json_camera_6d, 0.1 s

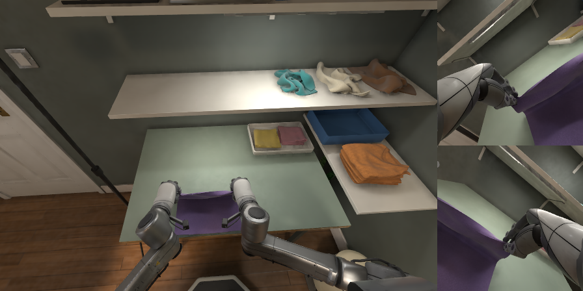R 66 186 776, -6 30 95, -11 -95 29, 0, tips 17 42 134, 25 58 137, 6 57 135, -11 51 131. L -170 195 767, 0 29 96, 1 96 -29, 0, tips 17 -42 136, 27 -57 137, 7 -56 136, -11 -51 131. Base. Camera 1622, 0 -65 -76
{"right": {"position": [0.066, 0.186, 0.776], "rotation": [-0.992, 0.088, -0.087, -0.110, -0.950, 0.293], "gripper": 0.000, "thumb": [0.017, 0.042, 0.134], "index": [0.025, 0.058, 0.137], "middle": [0.006, 0.057, 0.135], "ring": [-0.011, 0.051, 0.131]}, "left": {"position": [-0.170, 0.195, 0.767], "rotation": [1.000, -0.013, 0.001, 0.012, 0.956, -0.292], "gripper": 0.000, "thumb": [0.017, -0.042, 0.136], "index": [0.027, -0.057, 0.137], "middle": [0.007, -0.056, 0.136], "ring": [-0.011, -0.051, 0.131]}, "base": [0.000, 0.000, 0.000]}

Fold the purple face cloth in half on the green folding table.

{"right": {"position": [0.068, 0.206, 0.767], "rotation": [-0.991, 0.093, -0.097, -0.111, -0.975, 0.194], "gripper": 0.000, "thumb": [0.018, 0.053, 0.130], "index": [0.023, 0.048, 0.133], "middle": [0.006, 0.055, 0.134], "ring": [-0.011, 0.051, 0.131]}, "left": {"position": [-0.170, 0.215, 0.757], "rotation": [1.000, -0.009, -0.003, 0.008, 0.981, -0.196], "gripper": 0.000, "thumb": [0.019, -0.060, 0.130], "index": [0.023, -0.045, 0.132], "middle": [0.006, -0.051, 0.134], "ring": [-0.011, -0.051, 0.131]}, "base": [0.000, 0.000, 0.000]}
